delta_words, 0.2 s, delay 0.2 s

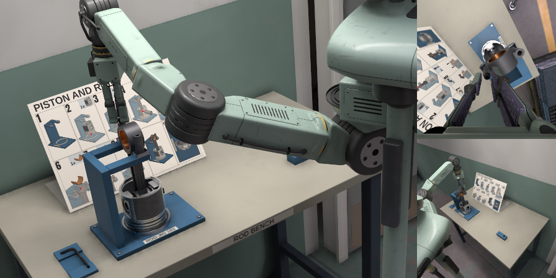R -280 653 1401, 0 100 0, -6 0 -100, 20. Base. Camera 1711, -5 47 88, 99 11 0

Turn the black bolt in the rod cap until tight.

R up 1 near 1 ccw 56 B500500500
